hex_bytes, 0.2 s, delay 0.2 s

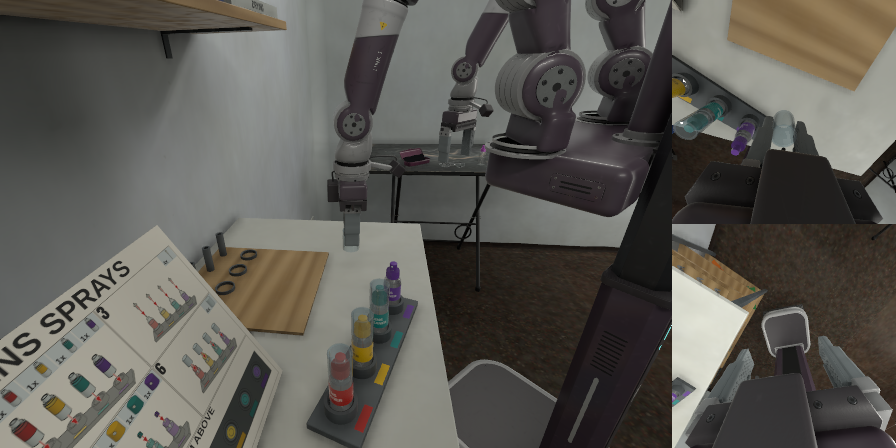R 336 266 975, 0 100 0, 80 0 60, 94. L 21 325 609, -2 100 1, -3 -1 100, 31. Base. Camera 1284, -1 44 90, 100 3 0

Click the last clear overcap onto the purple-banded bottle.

8008008008008008000006CB6907997F67F8697B48800800800
